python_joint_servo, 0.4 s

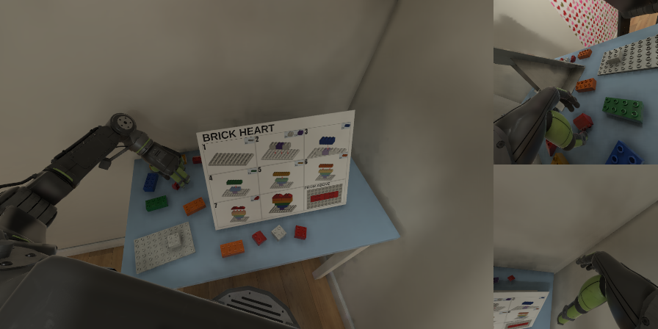R joints 109 17 -59 65 -117 104 -140, 585 -109 549, -1 0 -100, 100 0 -1, 96, tips 15 -12 123, 21 106 124, 4 106 125, -13 107 122, -28 104 102. L joints 26 52 -29 73 100 -86 -103, 413 346 39, 5 -12 -99, 18 98 -10, 50, tips 15 -14 124, 24 -79 126, 6 -79 125, -10 -41 66, -22 -39 60. Torso joints 472. Base. Camera 96 21 652, 58 15 -80, 25 -97 0
right.servo_j([1.895, 0.293, -1.031, 1.129, -2.050, 1.816, -2.451])
right.gripper.move(0.096)
right.move_thumb(0.015, -0.012, 0.123)
right.move_index(0.021, 0.106, 0.124)
right.move_middle(0.004, 0.106, 0.125)
right.move_ring(-0.013, 0.107, 0.122)
right.move_little(-0.028, 0.104, 0.102)
left.servo_j([0.446, 0.907, -0.500, 1.265, 1.746, -1.505, -1.806])
left.gripper.move(0.050)
left.move_thumb(0.015, -0.014, 0.124)
left.move_index(0.024, -0.079, 0.126)
left.move_middle(0.006, -0.079, 0.125)
left.move_ring(-0.010, -0.041, 0.066)
left.move_little(-0.022, -0.039, 0.060)
torso.move(0.472)
base.move(0.000, 0.000, 0.000)

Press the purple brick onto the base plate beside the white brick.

right.servo_j([1.895, 0.293, -1.031, 1.127, -2.050, 1.816, -2.452])
left.servo_j([0.435, 0.938, -0.481, 1.340, 1.765, -1.514, -1.749])
left.move_index(0.024, -0.080, 0.126)
left.move_ring(-0.010, -0.041, 0.065)
left.move_little(-0.021, -0.039, 0.059)
